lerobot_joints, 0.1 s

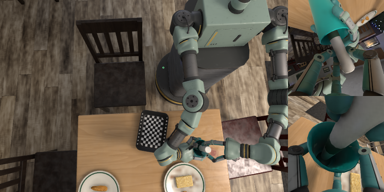R joints 93 -8 125 52 61 130 94, 635 -130 903, 1 84 -54, 100 -4 -5, 66, tips 0 -58 148, 24 16 147, -27 23 151. L joints 79 5 -60 51 -94 88 3, 600 -131 1004, -15 -83 -53, 98 -17 -1, 13, tips 0 35 145, 6 -1 147, -4 -1 146. Torso joints 311. Camera 528 -414 1865, -21 1 -98, 5 100 0
{"right_j1.pos": 93.1, "right_j2.pos": -7.7, "right_j3.pos": 125.2, "right_j4.pos": 52.0, "right_j5.pos": 61.1, "right_j6.pos": 130.1, "right_j7.pos": 94.5, "right_grip.pos": 46, "right_thumb_x.pos": 0.0, "right_thumb_y.pos": -58.0, "right_thumb_z.pos": 147.9, "right_index_x.pos": 24.4, "right_index_y.pos": 15.8, "right_index_z.pos": 147.2, "right_middle_x.pos": -27.1, "right_middle_y.pos": 22.9, "right_middle_z.pos": 151.4, "left_j1.pos": 78.7, "left_j2.pos": 4.7, "left_j3.pos": -60.2, "left_j4.pos": 51.1, "left_j5.pos": -93.5, "left_j6.pos": 88.0, "left_j7.pos": 3.3, "left_grip.pos": 9, "left_thumb_x.pos": 0.0, "left_thumb_y.pos": 34.8, "left_thumb_z.pos": 145.5, "left_index_x.pos": 5.5, "left_index_y.pos": -0.9, "left_index_z.pos": 146.6, "left_middle_x.pos": -3.8, "left_middle_y.pos": -0.7, "left_middle_z.pos": 146.5, "t1.pos": 311.4}

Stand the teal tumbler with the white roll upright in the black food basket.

{"right_j1.pos": 93.2, "right_j2.pos": -7.7, "right_j3.pos": 125.2, "right_j4.pos": 52.0, "right_j5.pos": 61.1, "right_j6.pos": 130.1, "right_j7.pos": 94.5, "right_grip.pos": 36, "right_thumb_x.pos": 0.0, "right_thumb_y.pos": -26.1, "right_thumb_z.pos": 144.5, "right_index_x.pos": 14.8, "right_index_y.pos": -5.2, "right_index_z.pos": 140.2, "right_middle_x.pos": -16.0, "right_middle_y.pos": -0.9, "right_middle_z.pos": 145.5, "left_j1.pos": 77.7, "left_j2.pos": 4.8, "left_j3.pos": -60.2, "left_j4.pos": 51.4, "left_j5.pos": -93.8, "left_j6.pos": 87.4, "left_j7.pos": 3.1, "left_grip.pos": 26, "left_thumb_x.pos": 0.0, "left_thumb_y.pos": 3.2, "left_thumb_z.pos": 131.6, "left_index_x.pos": -32.3, "left_index_y.pos": 19.0, "left_index_z.pos": 107.7, "left_middle_x.pos": 33.0, "left_middle_y.pos": 19.3, "left_middle_z.pos": 107.6, "t1.pos": 311.5}
